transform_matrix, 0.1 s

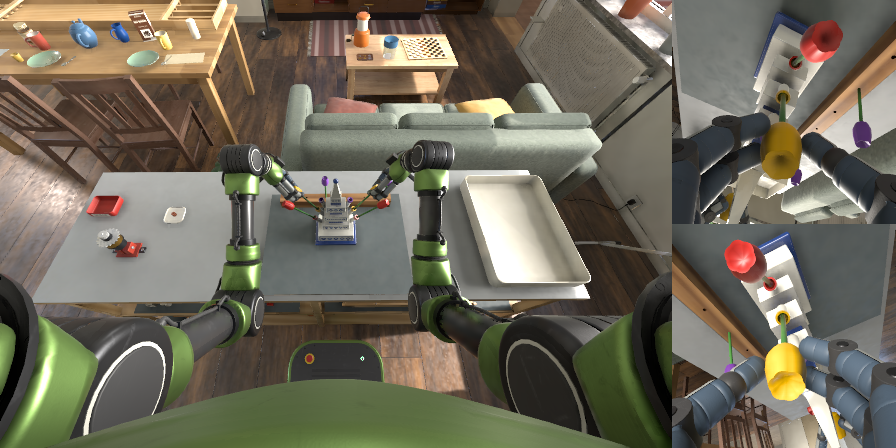R 592 -124 1086, -3 53 -85, -94 27 20, 21, tips 0 -20 145, 12 19 147, -12 17 147. L 588 123 1084, 0 -51 -86, 94 30 -18, 21, tips 0 20 145, 12 -18 147, -12 -19 146. Base. Head 0 60. Camera 101 0 1734, 49 0 -87, 0 -100 0
right matrix: -0.330 -0.944 -0.028 0.592 -0.807 0.267 0.526 -0.124 -0.489 0.196 -0.850 1.086; gripper: 0.021; thumb: 0.000 -0.020 0.145; index: 0.012 0.019 0.147; middle: -0.012 0.017 0.147
left matrix: -0.352 0.936 0.000 0.588 0.806 0.304 -0.508 0.123 -0.475 -0.179 -0.862 1.084; gripper: 0.021; thumb: 0.000 0.020 0.145; index: 0.012 -0.018 0.147; middle: -0.012 -0.019 0.146
base: 0.000 0.000 0.000
head: -0.002 1.052

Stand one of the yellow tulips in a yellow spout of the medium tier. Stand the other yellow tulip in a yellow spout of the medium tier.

right matrix: -0.330 -0.944 -0.028 0.592 -0.808 0.267 0.526 -0.128 -0.489 0.196 -0.850 1.093; gripper: 0.027; thumb: 0.000 -0.024 0.145; index: 0.012 0.022 0.146; middle: -0.012 0.021 0.147
left matrix: -0.352 0.936 0.001 0.587 0.806 0.304 -0.508 0.126 -0.475 -0.178 -0.862 1.090; gripper: 0.027; thumb: 0.000 0.024 0.145; index: 0.012 -0.022 0.147; middle: -0.012 -0.023 0.146
